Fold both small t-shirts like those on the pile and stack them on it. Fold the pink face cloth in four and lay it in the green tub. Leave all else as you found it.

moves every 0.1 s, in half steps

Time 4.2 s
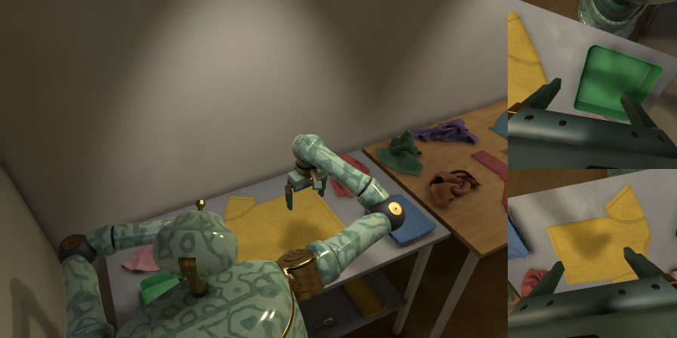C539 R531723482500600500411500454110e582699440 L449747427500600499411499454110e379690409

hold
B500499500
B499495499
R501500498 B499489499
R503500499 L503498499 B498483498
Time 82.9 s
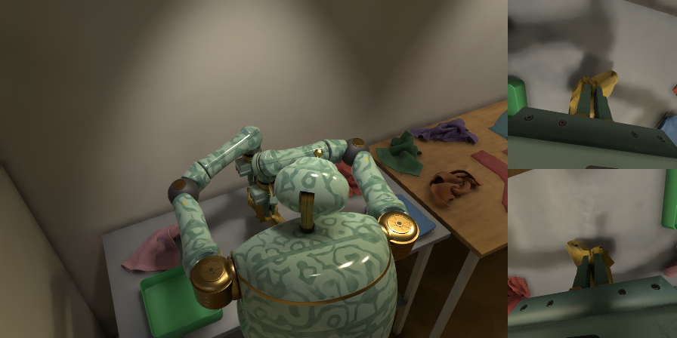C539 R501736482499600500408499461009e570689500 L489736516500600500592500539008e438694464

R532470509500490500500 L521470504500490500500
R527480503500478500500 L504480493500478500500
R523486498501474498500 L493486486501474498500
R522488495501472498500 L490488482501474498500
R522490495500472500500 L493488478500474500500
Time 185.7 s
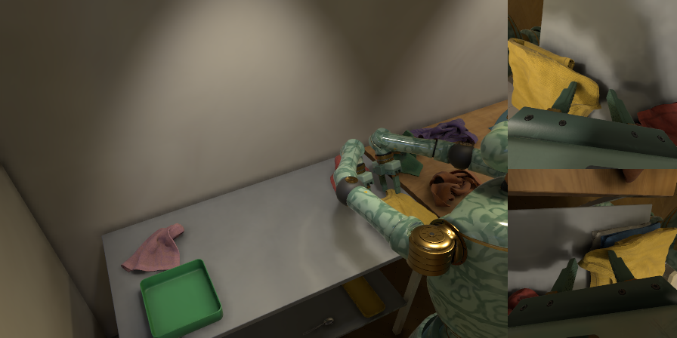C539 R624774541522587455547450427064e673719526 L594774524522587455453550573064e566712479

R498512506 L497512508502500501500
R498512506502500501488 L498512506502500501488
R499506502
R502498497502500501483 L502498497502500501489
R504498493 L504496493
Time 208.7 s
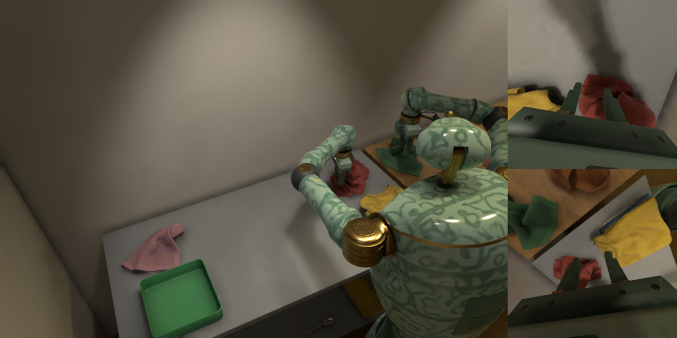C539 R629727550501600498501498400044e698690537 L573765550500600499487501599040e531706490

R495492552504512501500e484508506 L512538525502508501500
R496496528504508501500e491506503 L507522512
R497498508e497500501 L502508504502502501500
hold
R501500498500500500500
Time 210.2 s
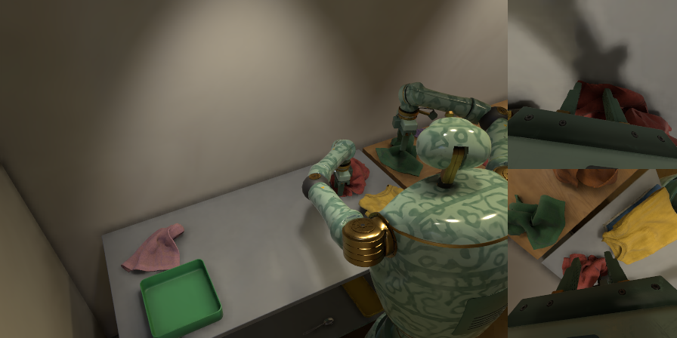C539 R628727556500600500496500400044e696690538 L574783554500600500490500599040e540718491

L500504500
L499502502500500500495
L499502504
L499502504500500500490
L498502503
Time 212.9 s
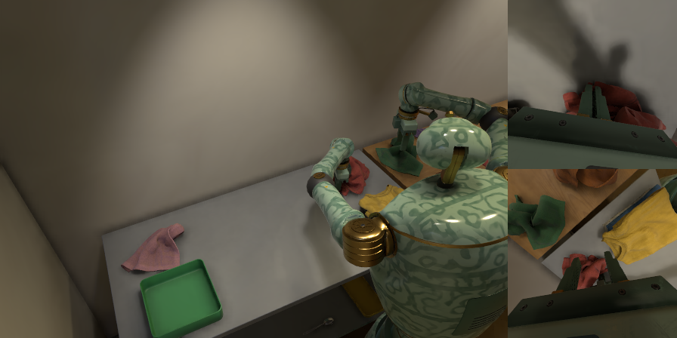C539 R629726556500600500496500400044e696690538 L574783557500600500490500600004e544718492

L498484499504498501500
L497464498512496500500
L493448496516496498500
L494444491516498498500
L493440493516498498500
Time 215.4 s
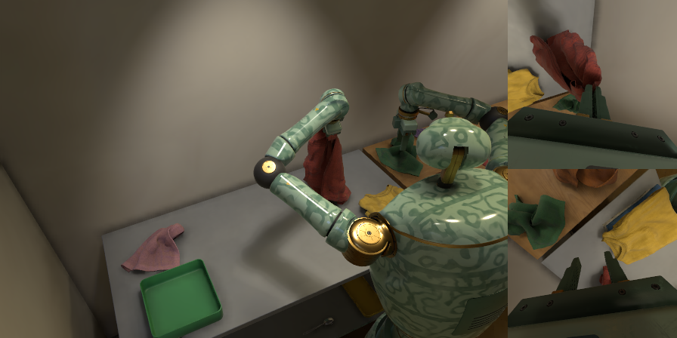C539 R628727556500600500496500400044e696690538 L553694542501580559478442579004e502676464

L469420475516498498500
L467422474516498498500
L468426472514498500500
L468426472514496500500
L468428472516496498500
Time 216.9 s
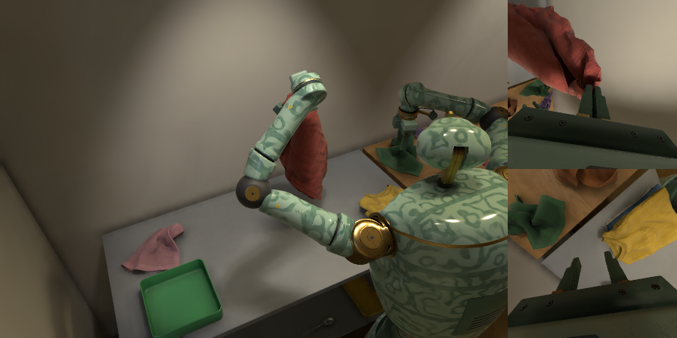C539 R628727556500600500496500400044e696690538 L528646521498551586471417548004e492669438

L487480484510498499500
L494492494
hold
hold
hold
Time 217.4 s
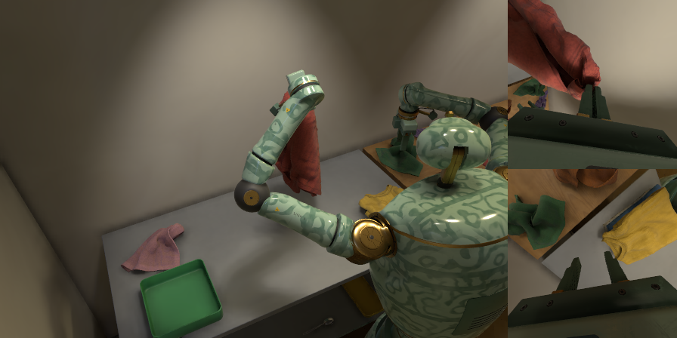C539 R628727556500600500496500400044e696690538 L526644519498547588470416545004e491670436

hold
hold
hold
hold
hold
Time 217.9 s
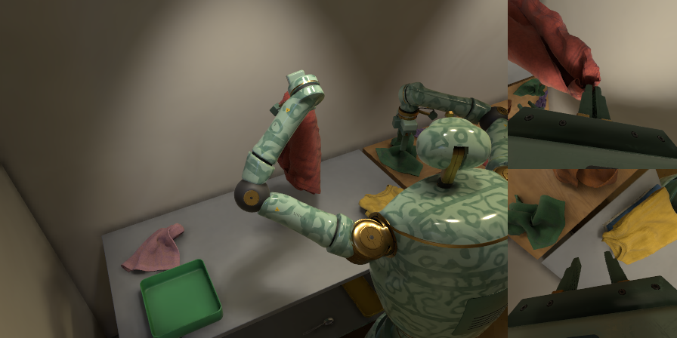C539 R628727556500600500496500400044e696690538 L526644519498547588470416545004e491670436

hold
hold
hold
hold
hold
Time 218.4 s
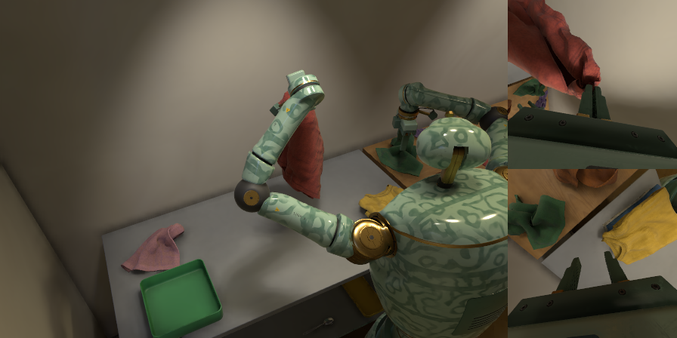C539 R628727556500600500496500400044e696690538 L526644519498547588470416545004e491670436

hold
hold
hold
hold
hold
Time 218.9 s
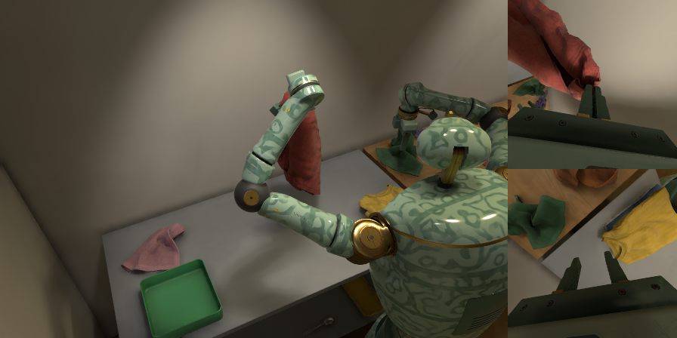C539 R628727556500600500496500400044e696690538 L526644519498547588470416545004e491670436

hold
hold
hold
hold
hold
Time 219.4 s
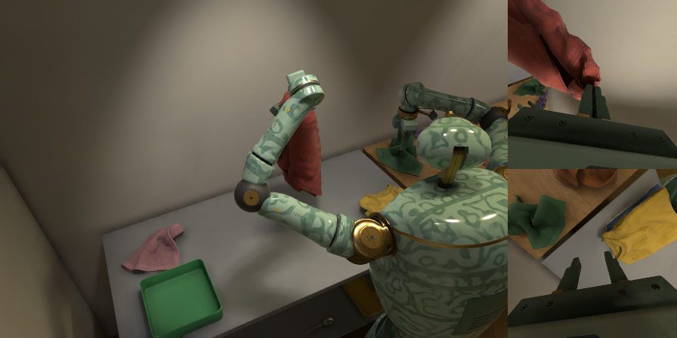C539 R628727556500600500496500400044e696690538 L526644519498547588470416545004e491670436

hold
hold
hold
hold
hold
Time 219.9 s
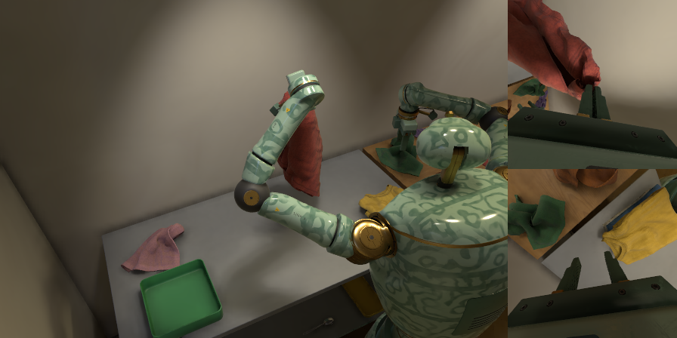C539 R628727556500600500496500400044e696690538 L526644519498547588470416545004e491670436

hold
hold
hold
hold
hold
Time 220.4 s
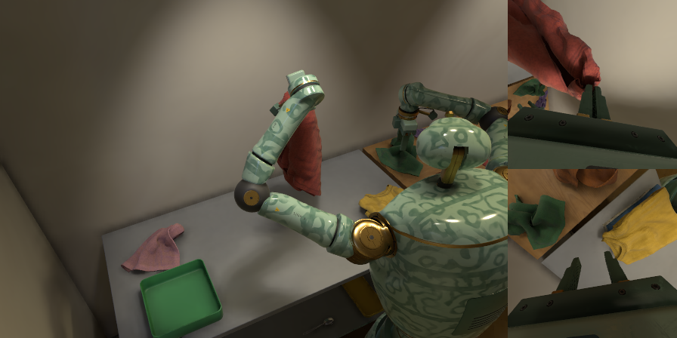C539 R628727556500600500496500400044e696690538 L526644519498547588470416545004e491670436

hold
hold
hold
B500502500
B498509501
B496519501
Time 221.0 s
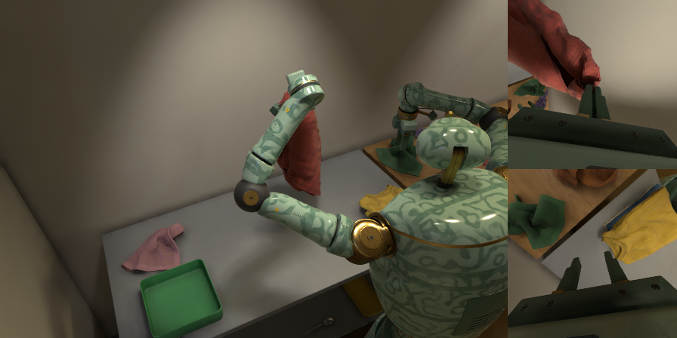C539 R628727556500600500496500400044e695690537 L526644519498547588470416545004e490670435

B495530501
B494538502
B492546502
B490550503
B490552503
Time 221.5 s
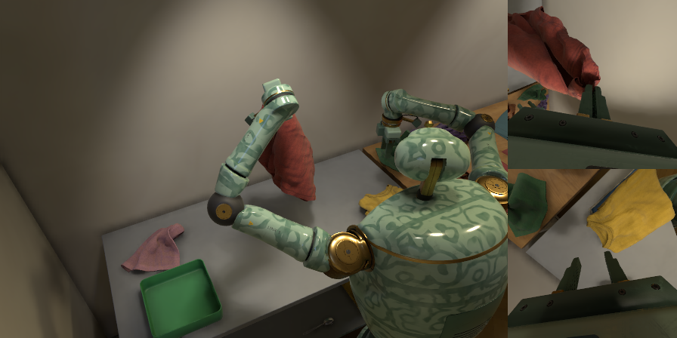C539 R609727544500600500497500400044e677690527 L507644507497547588470416544004e472670423

B491552503
B492549502
B492544502
B493537502
B495528502
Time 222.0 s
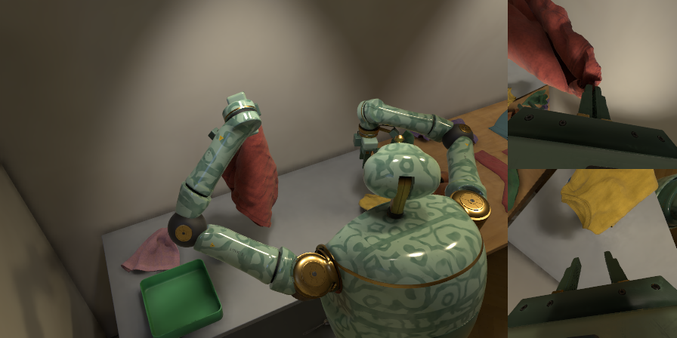C539 R587726530500600500498500400044e655690514 L485644492497547588469416544004e451670408

B497518501
hold
hold
hold
hold
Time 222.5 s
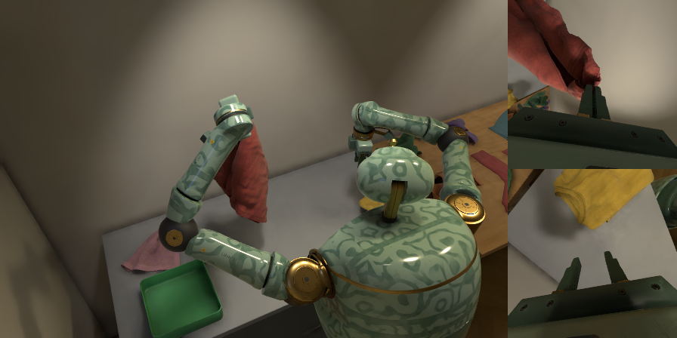C539 R583727528500600500498500400044e651690512 L482644490496547588470416544004e448670406

hold
hold
hold
hold
hold
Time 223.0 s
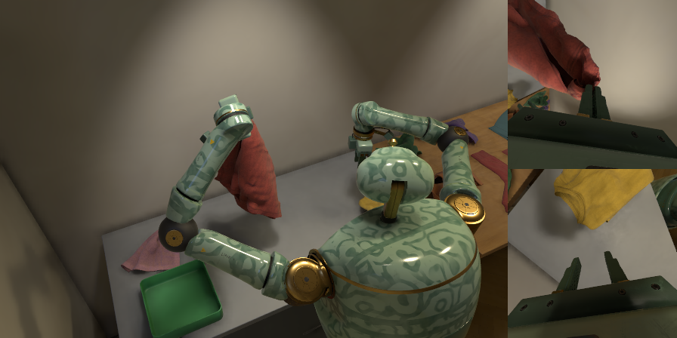C539 R583727528500600500498500400044e651690512 L482644489496547588470416544004e448670406

hold
hold
hold
hold
hold
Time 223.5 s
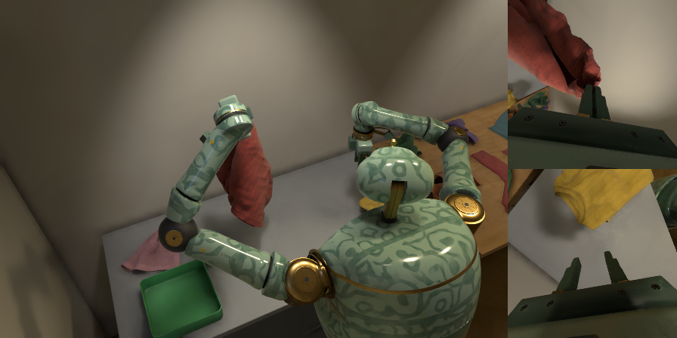C539 R583727528500600500498500400044e651690512 L482644489496547588470416544004e448670406

R498506496499502504500 L511498498503510502500
R494514491498504506500 L518498498505520503500
R493518488499506509500 L521498497508526503500
R493518488499506509503 L522498495508526503500
R493518488498506511500 L524498496508526503500
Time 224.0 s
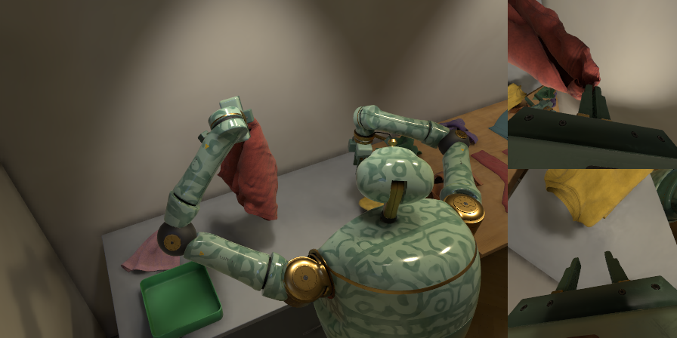C539 R582730526495600499494499400047e653694511 L485644489510543590479413545004e446674406

R493516488498506511500 L524498496508528503500
R495518489496506509500 L524500496507528504500
R493518488497506508500 L522498495507526504500
R492516490499506509500 L523498494506526502500
R492516490499506509503 L523498494506526502500
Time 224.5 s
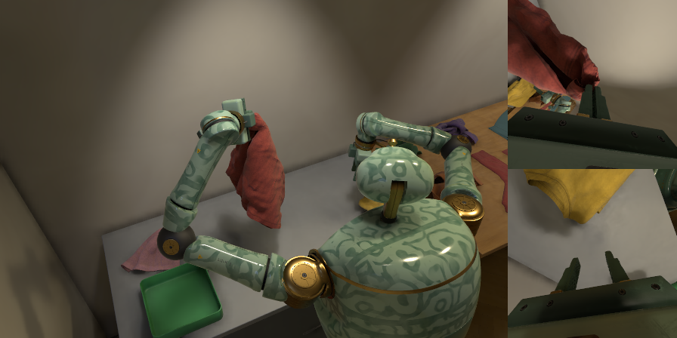C539 R580735524486599498489496401047e656699511 L492644488530539587492410543004e445679407

R493516488498506511500 L522498495507526504500
R493518488498506511500 L524500496507526504500
R495518489499506509500 L525500495508526503500
R492516490497506508500 L523500494508526503500
R493518488496506509500 L522498493507526504500
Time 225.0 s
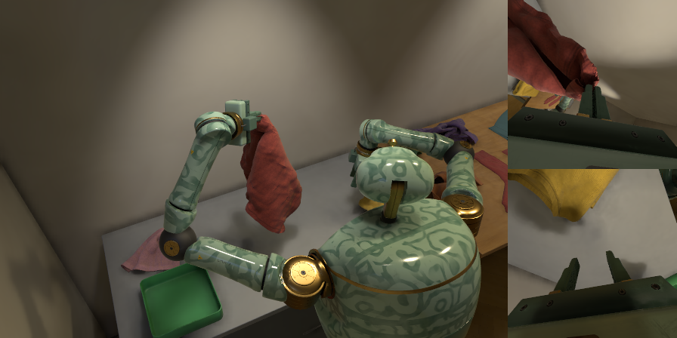C539 R578740521478598497484494401050e659704509 L497644487549535580504408538004e445684410

R492518490498504511500 L522498493505526503500
R495518489499504509500 L523500494505526503500
R495516489499506509503 L523500494508526503500
R492516490499506509500 L522500493508526503500
R492516490498506511500 L523498491508528503500
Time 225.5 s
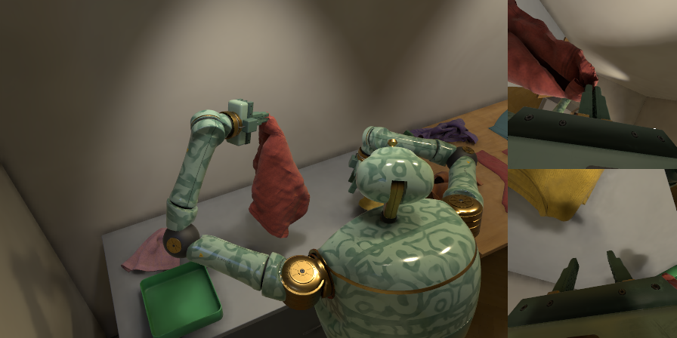C539 R576744519470595497480491402053e662709507 L503644485565532569515406530004e446687415

R493516488496506509500 L522498493505526503500
R493516488496506509500 L522500493507526504500
R493518488499506509500 L522500493507526504500
R494518491499506509503 L520500492507526504500
R494516491499506509500 L521500490506526502500
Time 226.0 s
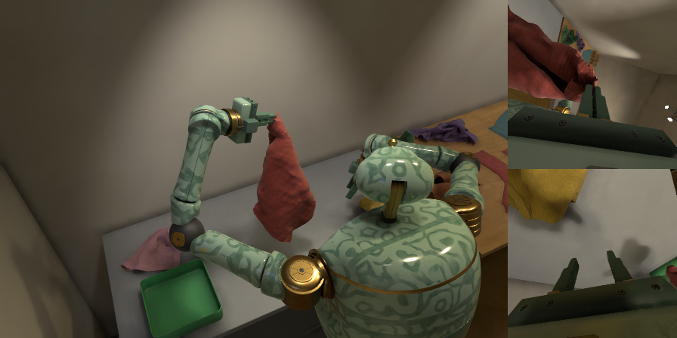C539 R574749517462592497476487404056e664713505 L508644484579531553524405520004e448689421

R494514491499506509500 L520500492506524502500
R496508492 L513500494503516502500
hold
hold
R501500498
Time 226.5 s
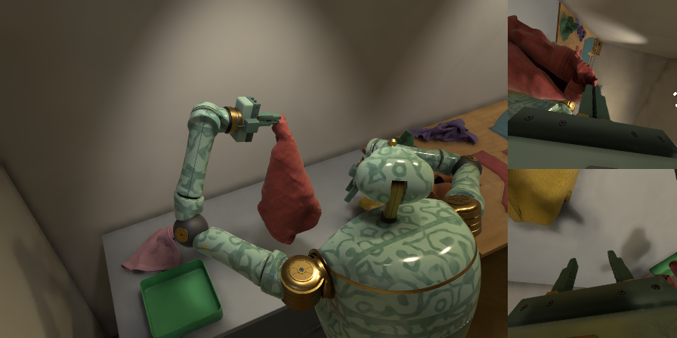C539 R573751515458591498474485405056e666715504 L511644483584531544527405515004e449689425

hold
hold
hold
hold
hold
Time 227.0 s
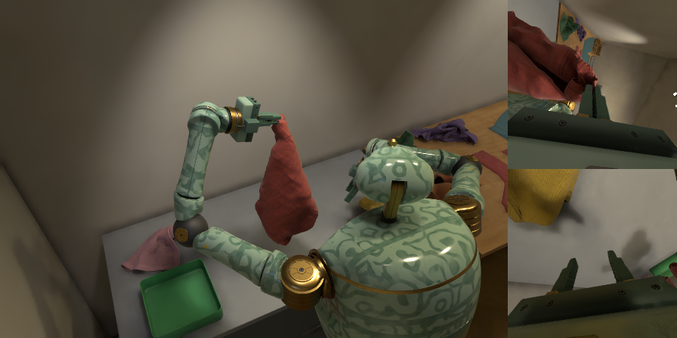C539 R573751515458591498474485405056e666715504 L511644483584531544527405515004e449689425

R500498500499500502500
hold
hold
hold
hold
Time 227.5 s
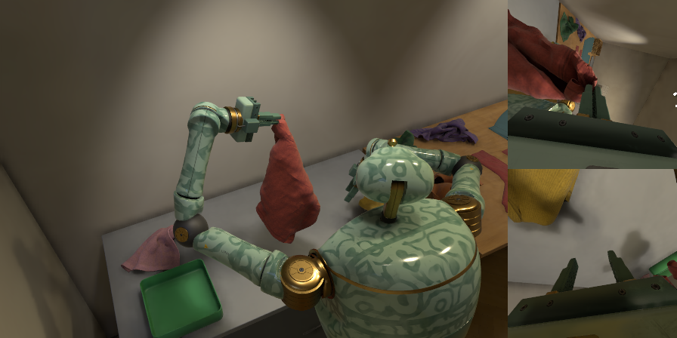C539 R573751516458591497474485405056e666715504 L511644483584531544527405515004e449689425

hold
hold
hold
hold
hold
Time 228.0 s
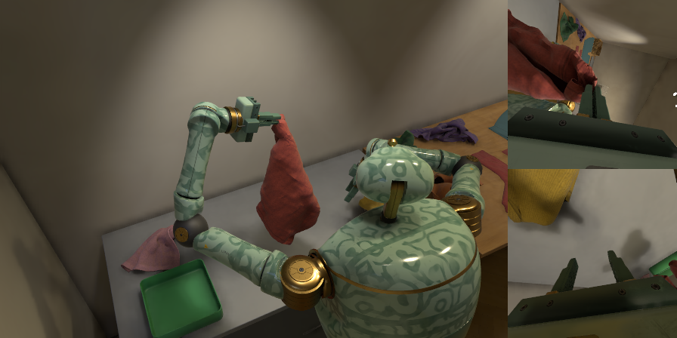C539 R573751516458591497474485405056e666715504 L511644483584531544527405515004e449689425

hold
hold
hold
hold
hold
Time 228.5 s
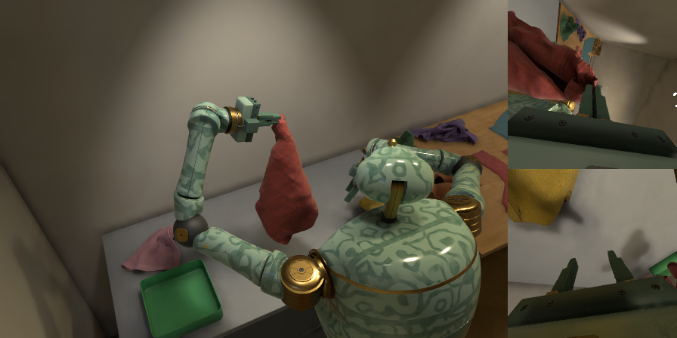C539 R573751516458591497474485405056e666715504 L511644483584531544527405515004e449689425

hold
hold
hold
hold
hold
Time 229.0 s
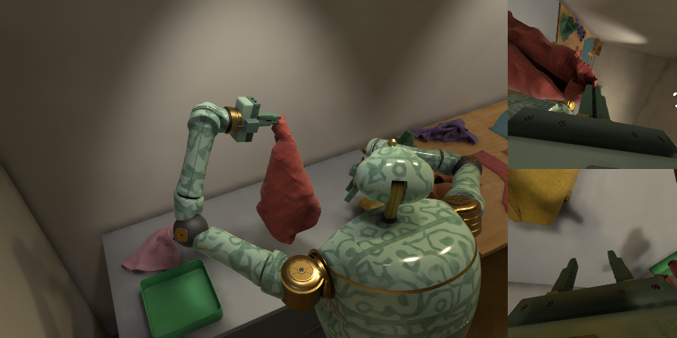C539 R573751515458591497474485405056e666715504 L511644483584531544527405515004e449689425

R501500498
hold
hold
hold
hold
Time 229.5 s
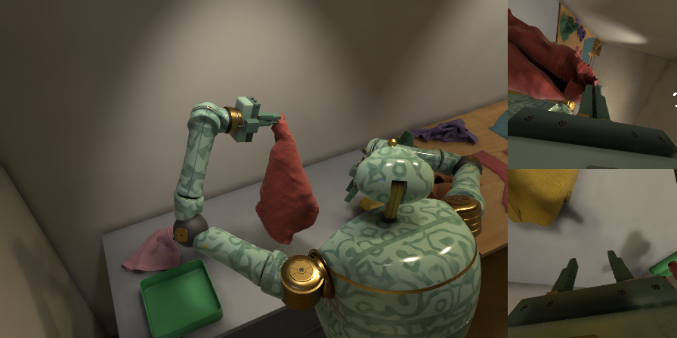C539 R573751515458591497474485405056e666715504 L511644483584531544527405515004e449689425

hold
hold
hold
hold
hold
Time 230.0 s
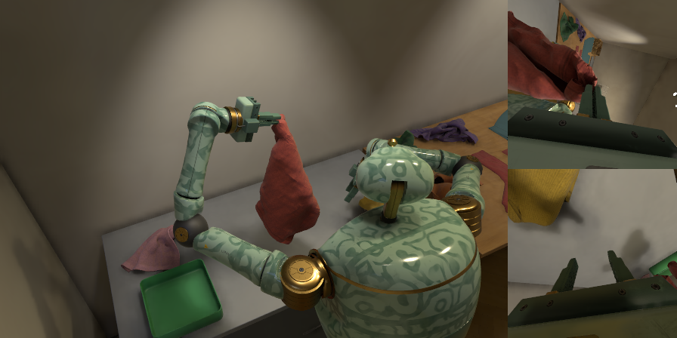C539 R573751515458591497474485405056e666715504 L511644483584531544527405515004e449689425

hold
hold
R497488498500494507500 L501490498
R492476497502488516500 L501480498
R492468497502486518500 L501476498
R491466496501486520500 L501476498
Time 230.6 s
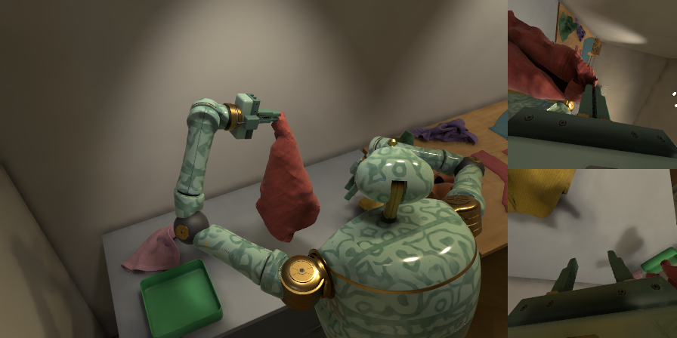C539 R572747515451587495482484403056e668716503 L511641483584531544527405515004e450687425

R487464494501484520500 L499476497
R486462493501484520500 L501476498
R484458492501486520500 L501476498
R481458490501486520500 L501478498
R477458487501484520500 L501478498
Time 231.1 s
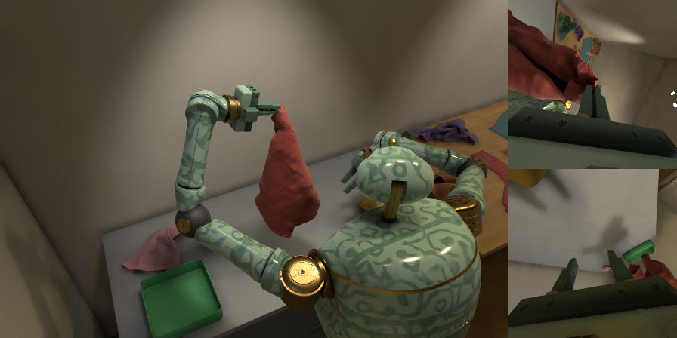C539 R568737513437577488498483401056e669716502 L511635483584531544527405515004e452682427

R474460485500484519500 L501476498
R472462484500486519500 L501476498
R469462482501486520500 L501476498
R467464478501486520500 L500478500
R465468480502486518503 L498478499
